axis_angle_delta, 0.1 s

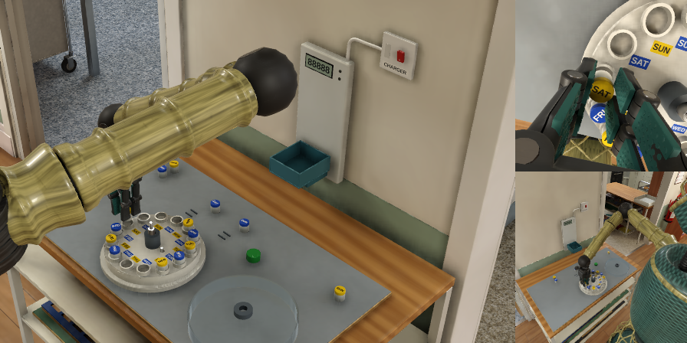R 589 28 105, -1 1 -100, -13 -99 0, 21. Base. Camera -396 -1066 1243, 66 48 -58, 60 -80 2

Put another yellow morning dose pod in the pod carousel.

position: 0.0 0.0 -0.4; gripper: 1.6
base: 0.0 0.0 0.0
